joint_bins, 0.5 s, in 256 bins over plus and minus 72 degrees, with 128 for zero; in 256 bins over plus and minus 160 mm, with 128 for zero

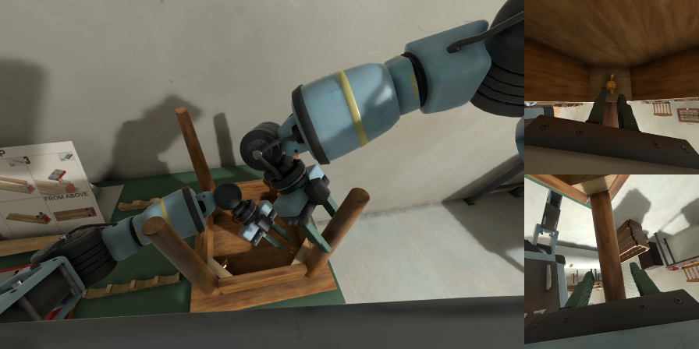R joints 137 9 -123 106 -47 101 26, 323 -143 271, -46 -59 -66, 80 -60 -2, 64. L joints 72 21 -74 91 102 -61 -83, 370 -74 99, -40 -72 -57, 77 -60 22, 21. Torso joints 443. Base. Camera 172 -4 613, 66 -3 -75, -5 -100 0

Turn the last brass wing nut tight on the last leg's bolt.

134 139 152 119 135 127 106 148 144 133 138 140 140 119 142 149 128 128 128 128
